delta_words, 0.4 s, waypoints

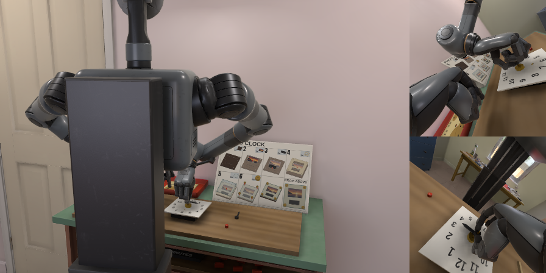R -64 518 1207, 0 100 -8, -30 -8 -95, 2, tips 16 32 107, 25 56 109, 6 45 63, -14 43 56. L -148 493 1336, 42 91 8, -89 43 -17, 0, tips 23 -44 81, 24 -48 124, 6 -44 75, -13 -40 66. Base. Camera 1406, 0 21 98, 100 -1 0

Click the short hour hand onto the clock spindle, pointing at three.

R down 5 tipaway 0 close 2t502509497i499491494m500500500r500500500 L right 0t500500500i500501500m500500500r500500500 B500500500
